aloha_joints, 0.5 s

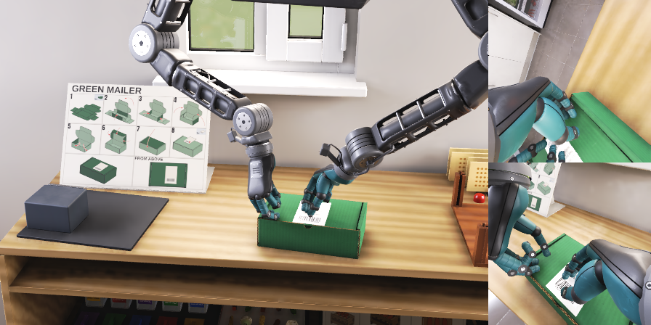R joints -35 43 -72 100 108 28 -70, -100 -59 101, -29 32 -90, 88 45 -13, 20, tips 15 33 124, 24 60 125, 9 76 130, -10 40 66. L joints 0 31 -110 103 -4 -52 -85, -105 27 93, 41 -39 -83, 90 -1 44, 18, tips 15 -29 124, 23 -58 124, 6 -66 126, -10 -40 66. Torso joints 695. Base. Camera -1631 -410 867, 88 30 -38, 32 -95 1
[-0.003, 0.545, -1.925, 1.792, -0.072, -0.914, -1.487, 0.19, 0.015, -0.029, 0.124, 0.023, -0.058, 0.124, 0.006, -0.066, 0.126, -0.010, -0.040, 0.066, -0.618, 0.751, -1.253, 1.751, 1.890, 0.490, -1.214, 0.21, 0.015, 0.033, 0.124, 0.024, 0.060, 0.125, 0.009, 0.076, 0.130, -0.010, 0.040, 0.066, 0.695, 0.000, 0.000, 0.000]

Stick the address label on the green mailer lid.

[0.001, 0.537, -1.919, 1.763, -0.080, -0.902, -1.485, 0.39, 0.015, -0.029, 0.125, 0.029, -0.092, 0.127, 0.007, -0.070, 0.127, -0.010, -0.040, 0.066, -0.602, 0.805, -1.240, 1.761, 1.930, 0.451, -1.205, 0.12, 0.015, 0.033, 0.124, 0.024, 0.060, 0.125, 0.005, 0.058, 0.126, -0.010, 0.040, 0.066, 0.693, 0.000, 0.000, 0.000]
